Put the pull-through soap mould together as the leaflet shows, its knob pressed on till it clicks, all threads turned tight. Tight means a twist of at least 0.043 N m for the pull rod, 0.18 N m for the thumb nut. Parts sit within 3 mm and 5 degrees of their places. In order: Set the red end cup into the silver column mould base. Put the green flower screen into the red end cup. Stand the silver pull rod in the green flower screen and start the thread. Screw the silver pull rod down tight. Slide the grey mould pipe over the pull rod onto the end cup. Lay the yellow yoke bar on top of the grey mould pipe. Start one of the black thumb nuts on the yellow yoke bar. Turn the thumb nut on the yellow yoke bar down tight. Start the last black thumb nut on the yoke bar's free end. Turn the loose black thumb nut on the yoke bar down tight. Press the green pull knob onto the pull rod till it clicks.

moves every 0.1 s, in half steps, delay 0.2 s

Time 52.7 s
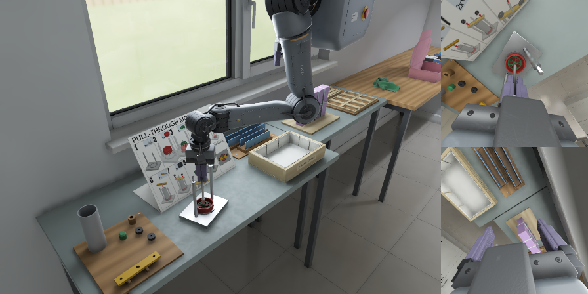C530 R571615629500600500464500593094e620530679 L479667477500600500598500480008e566609500

L503502499498528499500
hold
L500502500500502500500
hold
L502502501
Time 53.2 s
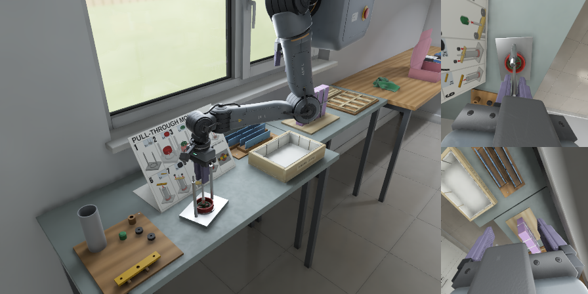C530 R571615629500600500464500593094e620530679 L480667477500600499574500433019e566609500

hold
hold
hold
L502500501500450500500
L502498501500400500500
L500498500500382500500
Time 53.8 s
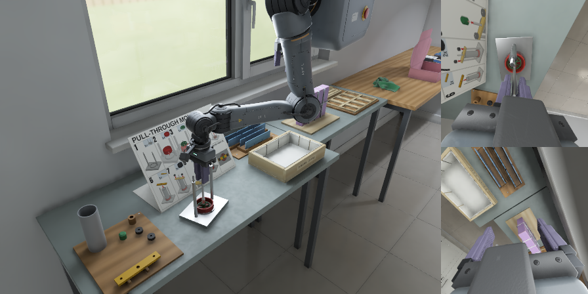C530 R571615629500600500464500593094e620530679 L480667477500600500574500433019e566609501

L498500499500382500500
L499500502500382500500
L499500502500382500500e482502468
L498500499500382500500
L498500499500382500500
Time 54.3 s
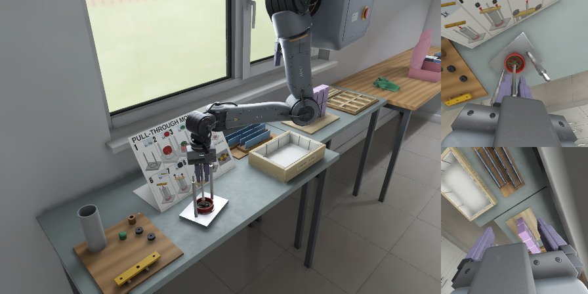C530 R571615629500600500464500593094e620530679 L480667477500600500595500530019e564609496

L500500500501382498500
L500500500500382500500e486500477
L499500497500382500500e495500492
L502502501500382500500e500500500
L502500501500382500500e502500501
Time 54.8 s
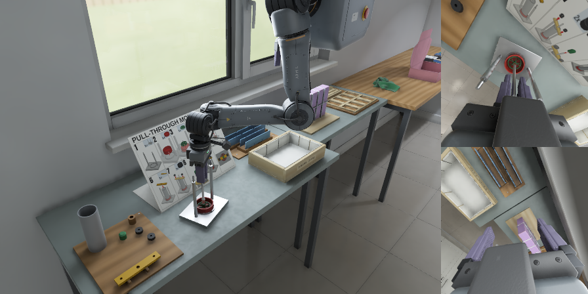C530 R571615629500600500464500593094e620530679 L479667477500600499503501600019e559609488

L500500500500382500500e502500501
L500500500500382500500e500502500
L500500500500382500500e498500499
L500500500502382501500e499500502
L500500500502382501500e500500504
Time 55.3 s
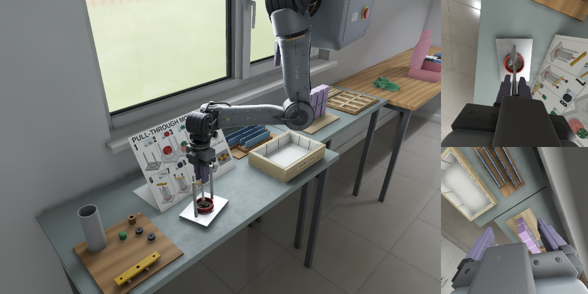C530 R571615629500600500464500593094e620530679 L480667477500600499417501556019e559609488

L500500500500382500500e502500501
L500500500500380500500e502500501
L500500500499382502500e502500501
L500500500500382500500e501498498
L500500500500380500500e499498497
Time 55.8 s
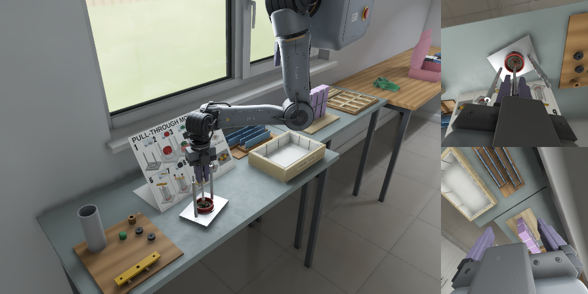C530 R571615629500600500464500593094e620530679 L480667477500600500420500441019e559610488

L500500500500382500500e500500500
L500500500500382500500e502500501
L500500500500382500500e500500500
L500502500500380500500e498500499
L500502500500388500482e495500497
